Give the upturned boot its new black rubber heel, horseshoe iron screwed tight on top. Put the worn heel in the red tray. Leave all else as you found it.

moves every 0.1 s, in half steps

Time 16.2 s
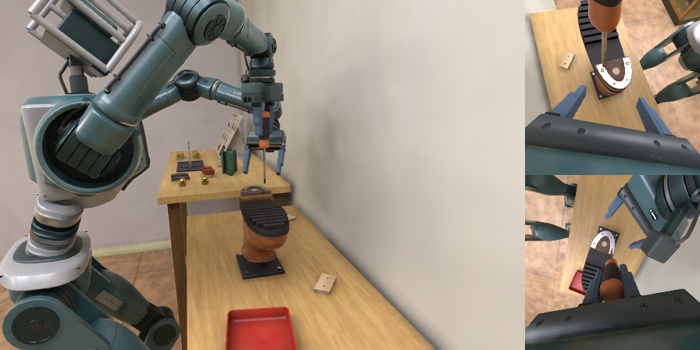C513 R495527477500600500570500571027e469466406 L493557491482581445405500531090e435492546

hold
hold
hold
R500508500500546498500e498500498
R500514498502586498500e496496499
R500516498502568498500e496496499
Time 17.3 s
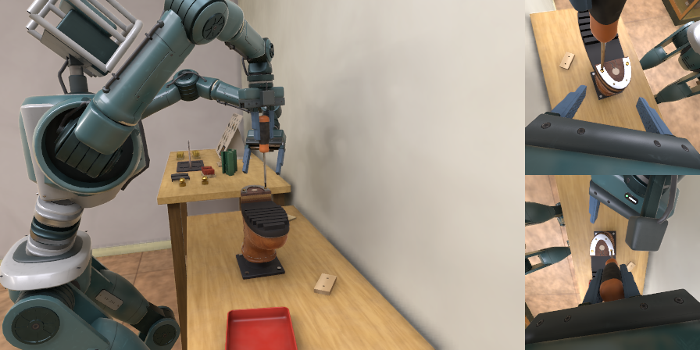C513 R495530476503600500588498548027e469467405 L492557491482581445405500531090e435492546

R502508498500388500500
R502508498500382500500
R502508498500382500500
R502508500498382500500e521528493
R502508500498382500500
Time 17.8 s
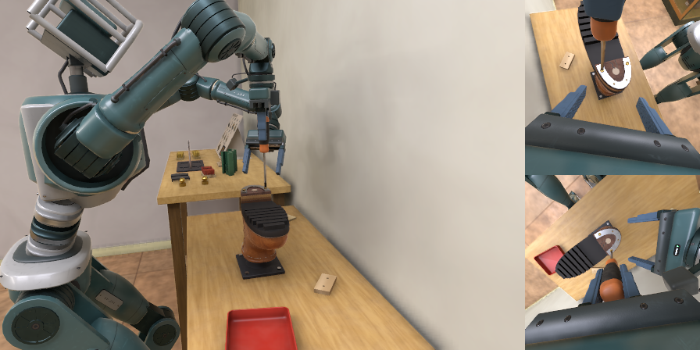C513 R495530476501600502506498600027e476474402 L493557491482581445405500531090e435492546

R500508498500382500500
R500506498500382500500
R500506498500382500500e516522499
R502506500500384500500
R502506500500382500500e510518502
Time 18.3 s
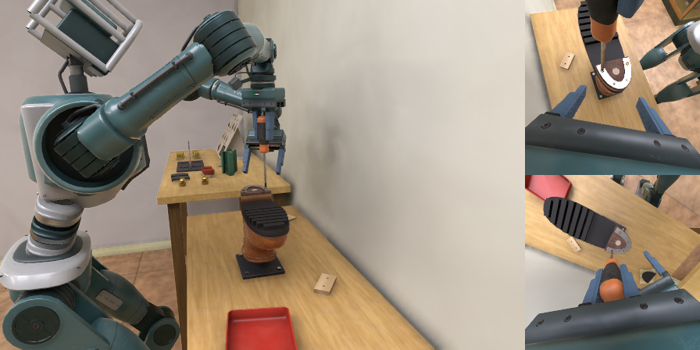C513 R495530476499600501416498555027e481481402 L493557491482581445405500531090e435491546

R502506500500382500500
R500506500500382500500
R500506500500382500500
R502506500500382500500e512522502
R502506500500382500500
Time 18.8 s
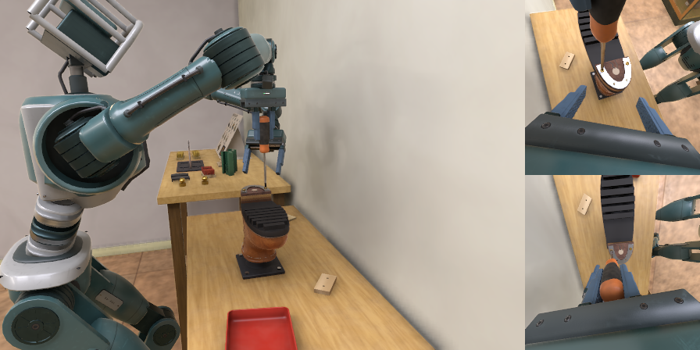C513 R495530476498600499410498455027e484486403 L493557491482581445405500531090e435492546

R502506500500382500500
R502506500500382500500
R500506500500384502500e509520503
R500506500500384500500
R500506500500382500500
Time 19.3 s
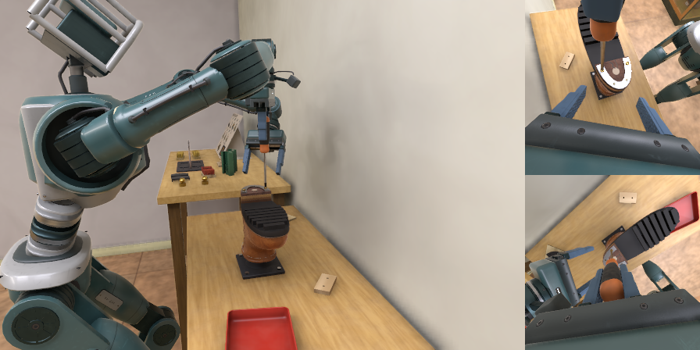C513 R495530476500600498493498400027e486491404 L493557491482581445405500531090e435492546

R500506500500382502500
R500506500500388502500e506516501
R500506500500428500500
R500506500498472500500
R500506500498494502500
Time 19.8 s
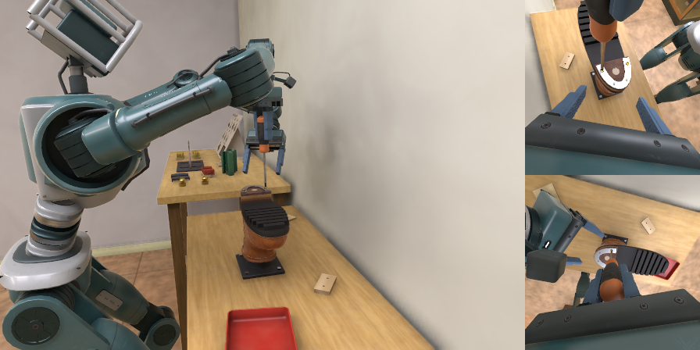C513 R495530476501600498561498421027e487494404 L493557491482581445405500531090e434492546

hold
hold
R500500500
R500494500500506500500e493482497
R502492500500546500500e487468494
R500494498500588500500e487470496
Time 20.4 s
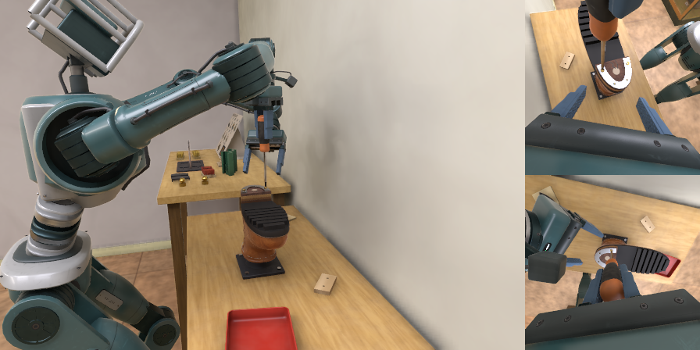C513 R495529476501600498551498414027e486491404 L493557491482581445405500531090e435491546

R500498500500610500500
R502500500500614500500
R500500500500616500500e489478496
R500500498500616500500
R500498498500616500500
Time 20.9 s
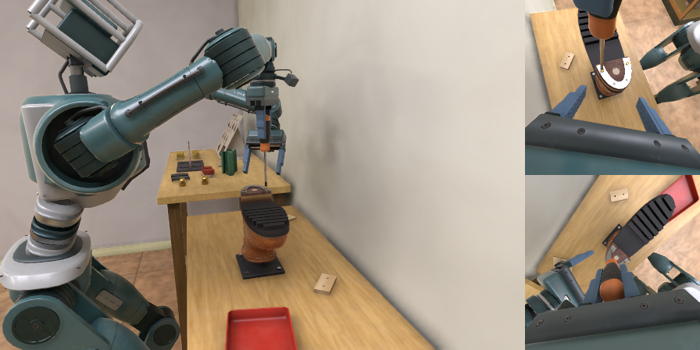C513 R495529476499600498454498411027e483485404 L493557491482581445405500531090e435491546

R500500500500616500500e487480496
R500500500500616500500
R498498500500616500500
R498498500500616500500e485474496
R500500500500616500500
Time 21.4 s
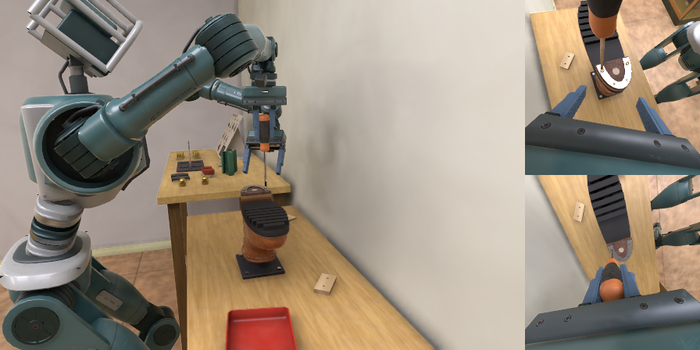C513 R495529476498600500400498496027e480480402 L493557491482581445405500531090e435492546

R500500500500616500500
R500500500500616500500
R498498500500616500500
R498500500500616500500
R500500500500616502500
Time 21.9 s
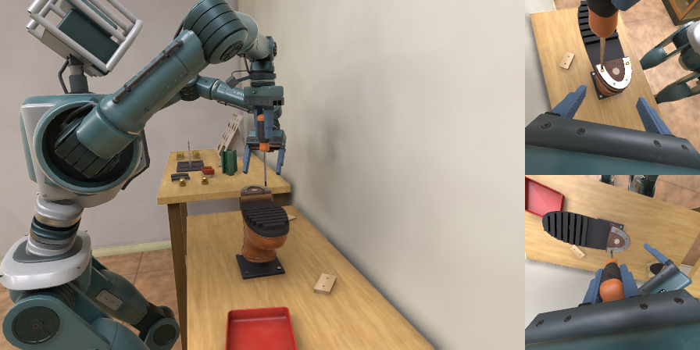C513 R495529476500600502446498584027e476474402 L493557491482581445405500531090e435491546

R500498500500616502500
R500498502500616500500e471468511
R500500502498616500500
R500500502500616500500
R500502500500612500500e487486506
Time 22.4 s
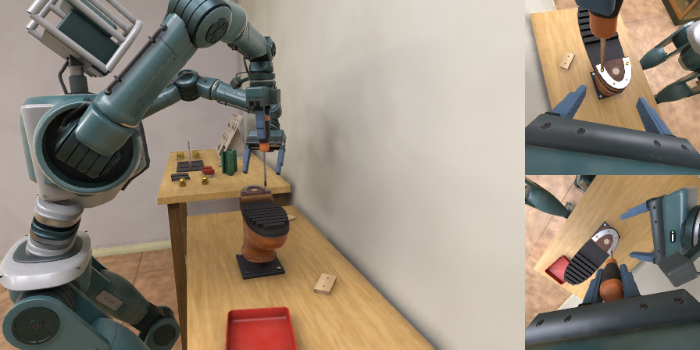C513 R495529476501600502546498589027e470467405 L493557491482581445405500531090e435492546

R500506498500594500500e498498502
R500510500500562502500
R500508500500492500500
R500504500500428500500
R500504500500394500500
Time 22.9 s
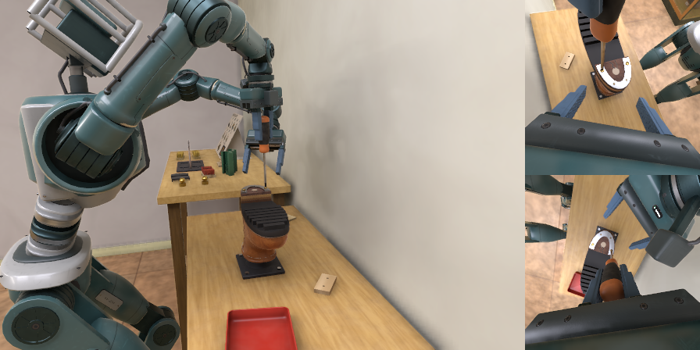C513 R495530476502600501565498576027e471468404 L492557491482581445405500531090e435492546

R502504498500388500500
R500504498500386500500
R500504498500386500500
R502504498500386500500e519526495
R502504498500386500500
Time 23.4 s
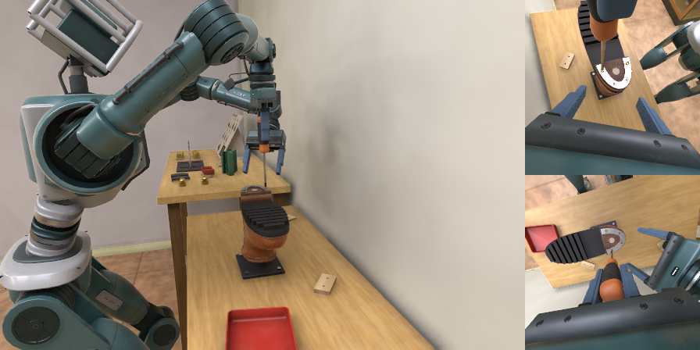C513 R495530476500600502471498596027e477476402 L493557491482581445405500531090e435492546

R502504498500386500500
R502504498500386500500e516524501
R502504498500386500500e510516502
R500504498500386498500
R500506500500386498500
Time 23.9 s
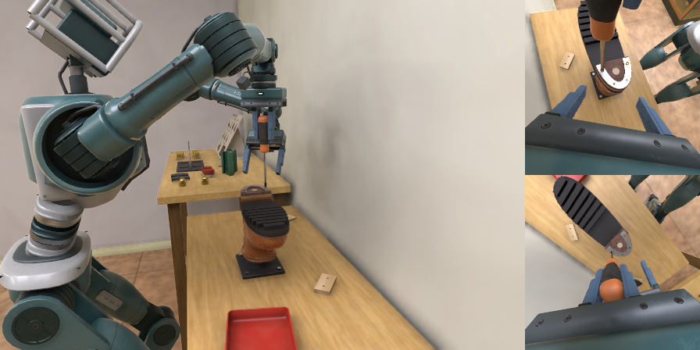C513 R495530476498600501404498527027e481481402 L493557491482581445405500531090e435492546

R502506500500386500500
R502506500500386500500e513520504
R502506500500386500500
R502506500500386500500
R502506500500386500500
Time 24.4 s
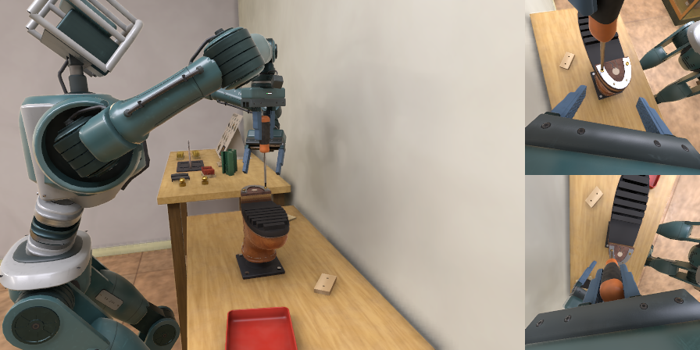C513 R495530476498600499425498434027e484487403 L493557491482581445405500531090e435491546

R502506500500386500500
R502506500500386500500e507516503
R502506500500386500500
R502506500500386500500
R500506500500386500500
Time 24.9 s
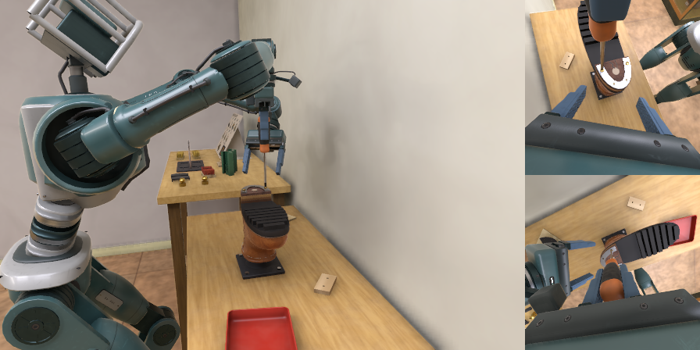C513 R495530476500600498516498401027e486491404 L492557491482581445405500531090e434492546

R500506500500394500500
R500506500500430500500
R502506500500470500500
hold
hold
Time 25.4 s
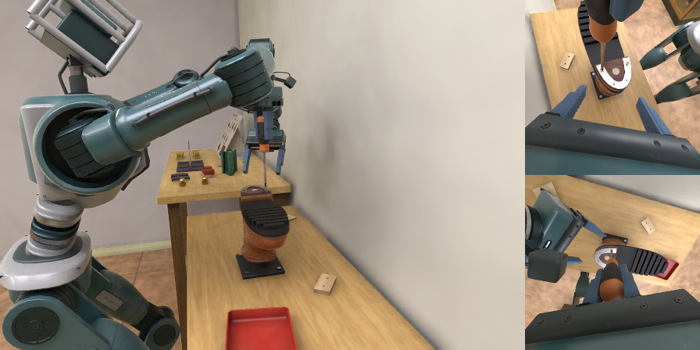C513 R495530476501600498562498421027e487494405 L493557491482581445405500531090e435492546

R502500500
R502494500500506500500e495490497
R502492498500544500500e493484497
R500494498500588500500e493482497
R500498500500610500500
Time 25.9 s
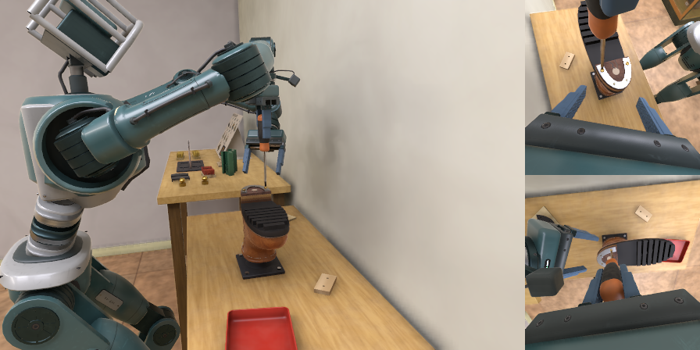C513 R495529476500600498535498406027e486492404 L493557491482581445405500531090e435492546

R502498500500616500500
R500500500500616500500e491482495
R500500498500616500500
R500500498500616500500
R500498500500616500500e489478494
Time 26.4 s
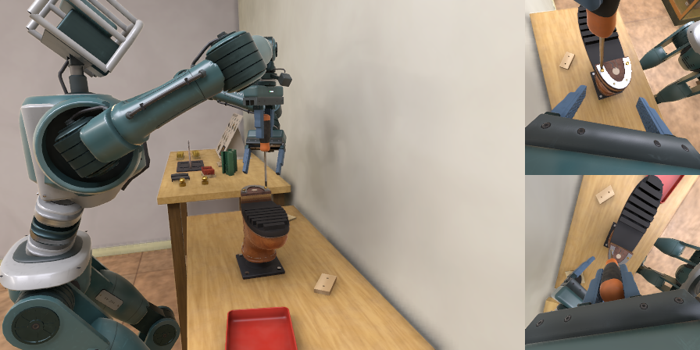C513 R496529476498600499428498430027e484487403 L493557491482581445405500531090e435492546

R500500500500616500500
R498498500500616500500
R498500498500616500500e485476494
R500498500500616500500
R500498500500616500500
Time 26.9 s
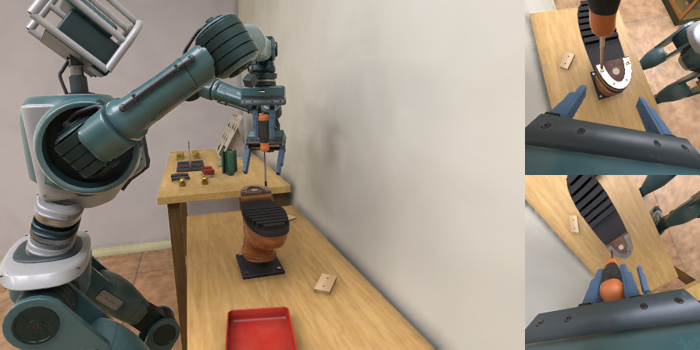C513 R495529476498600501404498527027e481481402 L493557491482581445405500531090e435492546

R500500500500616500500e484474499
R500500500500616500500
R498498500500616502500
R498500500500616502500e478472503
R500500502500616500500
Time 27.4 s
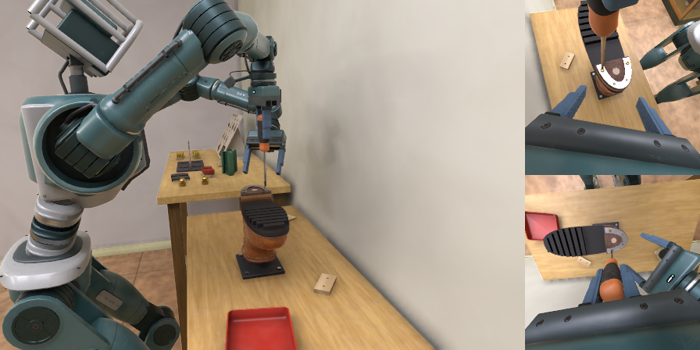C513 R495529476500600502475498597027e476475402 L493557491482581445405500531090e435492546

R500498502498616500500
R500498500500616500500
R500500500500616500500e472468513
R500502500500612500500
R500506502500592500500e486484512
